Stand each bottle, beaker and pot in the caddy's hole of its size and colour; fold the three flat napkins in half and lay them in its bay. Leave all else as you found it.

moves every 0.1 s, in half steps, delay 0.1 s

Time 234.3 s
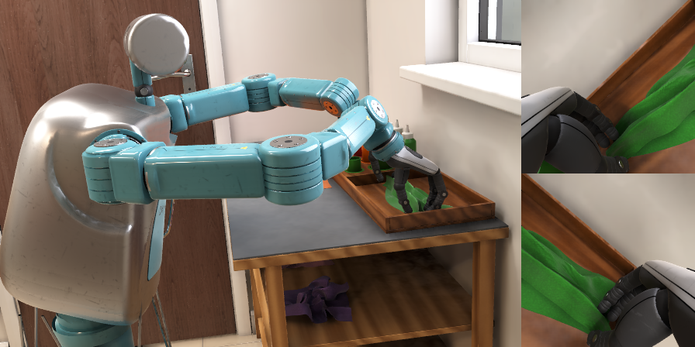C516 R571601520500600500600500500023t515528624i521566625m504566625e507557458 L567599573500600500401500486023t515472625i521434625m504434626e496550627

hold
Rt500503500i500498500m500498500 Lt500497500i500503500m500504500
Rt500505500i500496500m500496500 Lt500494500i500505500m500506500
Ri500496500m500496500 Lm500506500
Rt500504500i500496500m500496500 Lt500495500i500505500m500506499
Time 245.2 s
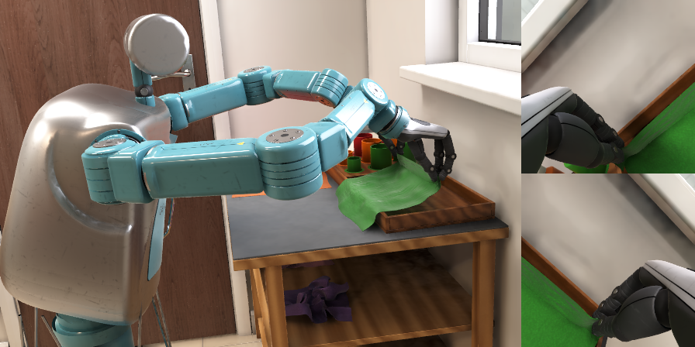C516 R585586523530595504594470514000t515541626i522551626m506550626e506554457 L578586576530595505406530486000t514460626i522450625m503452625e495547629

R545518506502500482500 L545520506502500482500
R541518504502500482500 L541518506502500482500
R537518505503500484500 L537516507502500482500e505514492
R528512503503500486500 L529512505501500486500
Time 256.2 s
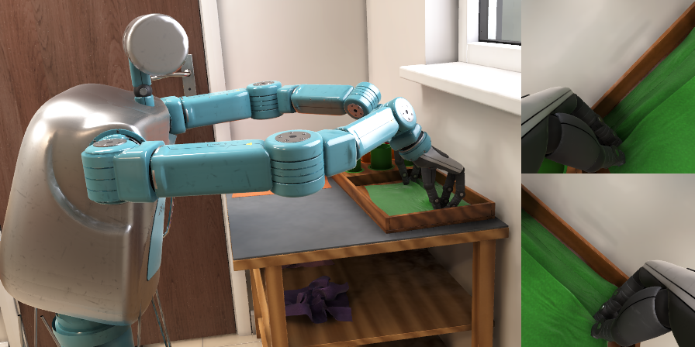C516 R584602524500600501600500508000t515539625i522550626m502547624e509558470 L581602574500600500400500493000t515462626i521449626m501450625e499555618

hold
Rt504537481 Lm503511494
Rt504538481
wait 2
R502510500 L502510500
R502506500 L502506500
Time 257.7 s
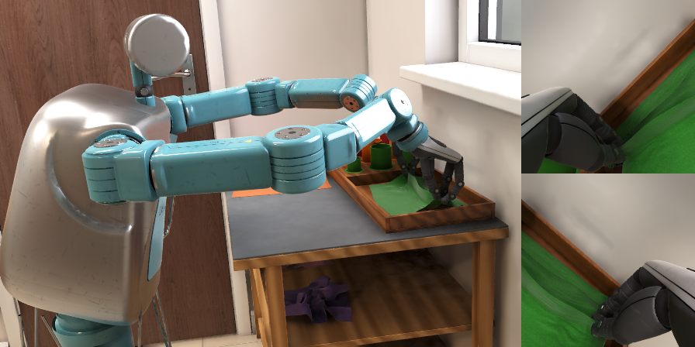C516 R584595524505600500600495508000t515539625i522550625m502547624e509555467 L580595574505600501401505491000t515461625i521450626m503454623e498552621

R498488500500498496500 L496488498
R498492500 L498494500500500498500
hold
L500500500
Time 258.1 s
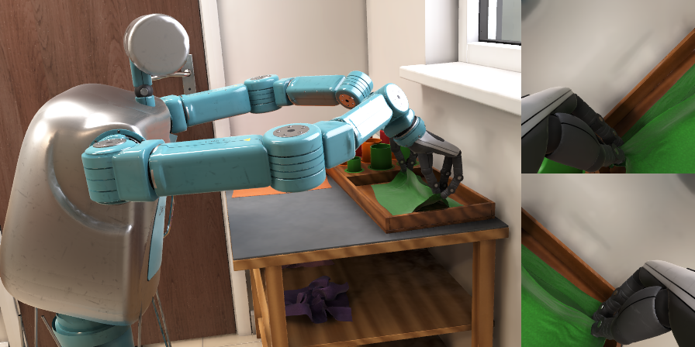C516 R584594524506600500599494509000t515539625i522550625m502547624e509554467 L579594574506600501401506491000t515461625i521450626m503454623e498551622

L500500500
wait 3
R500496500500500498500 L498496500500498498500
R500488500502498496500 L496488498500498496500
R498474498501496492500 L492476499501498494500
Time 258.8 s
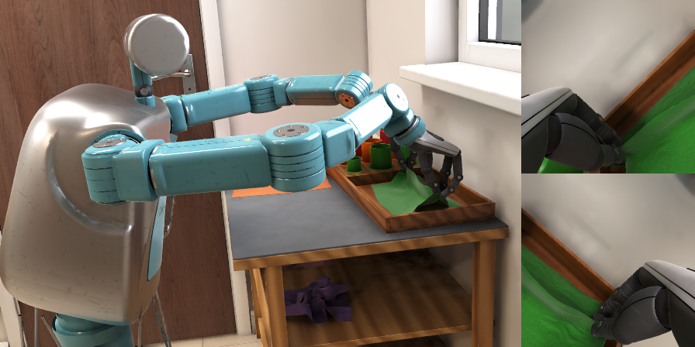C516 R584593524507600500599493509000t515539625i522550625m502547624e508554466 L579593574507600501401507490000t515461625i521450626m503454623e498550622

R498464496501496488500 L488466499501496490500
R496460498501494488500 L486460497501494488500
R496460498503494488500 L486458497501494488500e493474511
R496460498503496488500e494482480 L490458499503496486500
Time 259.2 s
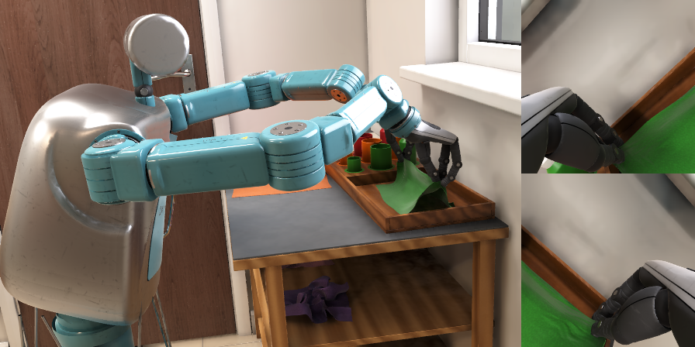C516 R583585524515599502598485513000t515539625i522549625m502547624e507552462 L577585574515599502402515487000t515461625i521450626m503454623e496546625

R494460499503498486500e494480482 L492460499503498486500
R494460501503498486500 L494462499501500486500
R494462499503500486500 L494464499501500486500
R496462498501500486500 L494464501503500486500
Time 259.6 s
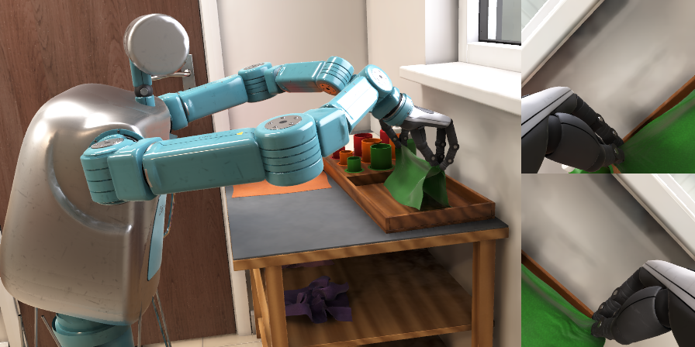C516 R583577524525597504596474514000t515539625i522549625m502547624e506549458 L576577574525597503404525486000t515460625i521450626m503454623e495543627

R496466500501500486500 L496464498503500488500
R496476500501500490500 L498474500501500492500
R498484498501500494500 L498484500501500494500
hold
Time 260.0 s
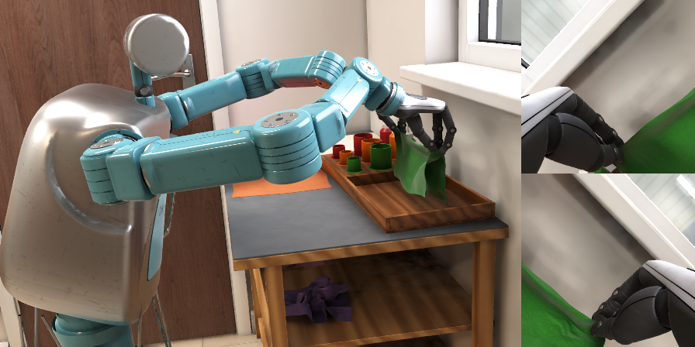C516 R582570524533594505593466514000t515539625i522549625m502547624e505547456 L575570574533594505407533487000t515460625i521450626m503454623e494541628

L500498500
hold
hold
hold
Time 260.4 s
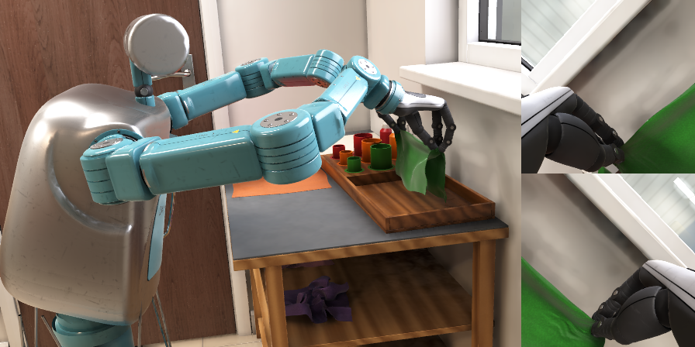C516 R582570524534594505593466514000t515539625i522549625m502547624e505547456 L575570574534594505407534487000t515460625i521450626m503454623e494541628

hold
hold
hold
hold
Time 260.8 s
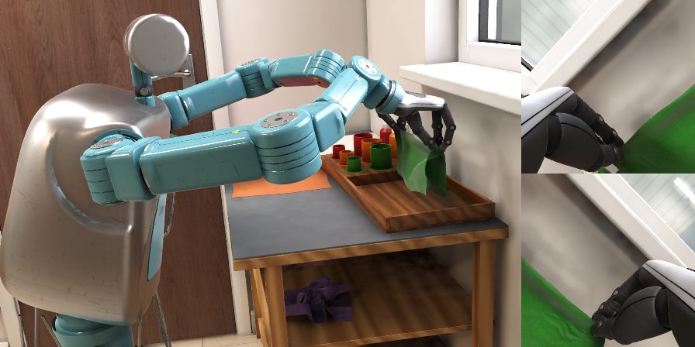C516 R582570524534594505593466514000t515539625i522549625m502547624e505547456 L575570574534594505407534487000t515460625i521450626m503454623e494541628

hold
hold
hold
hold
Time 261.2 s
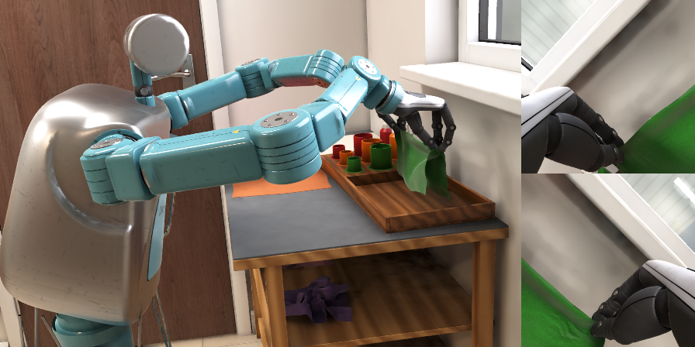C516 R582570524534594505593466514000t515539625i522549625m502547624e505547456 L575570574534594505407534487000t515460625i521450626m503454623e494541628

hold
hold
hold
hold
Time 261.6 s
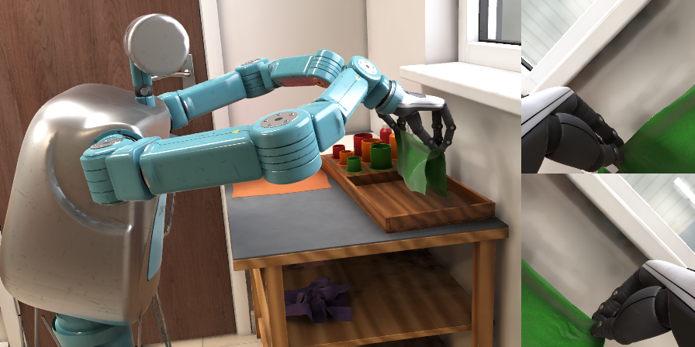C516 R582570524534594505593466514000t515539625i522549625m502547624e505547456 L575570574534594505407534487000t515460625i521450626m503454623e494541628

hold
R494498499500500502500 L492498499498500502500
R484496497498500504500 L484496497498500504500
R467492495499500510500 L467492495499500510500
R453490494497500514500 L455492494499498514500
R447490491498502518500e491478487 L447490491497500516500e493480507
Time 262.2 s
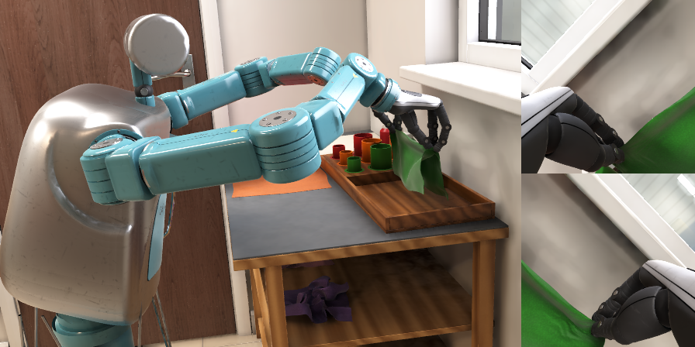C516 R577569523529596504595471514000t515539625i522549625m502547624e504546454 L570569573529596504405529487000t515460625i521450626m503454623e493539629

R445490493498500518500 L445488491498500518500e489478509
R445490493498500518500 L443490493498500518500
R443492491498500518500 L443492491498500518500
R443496491497500516500 L445496491497500516500
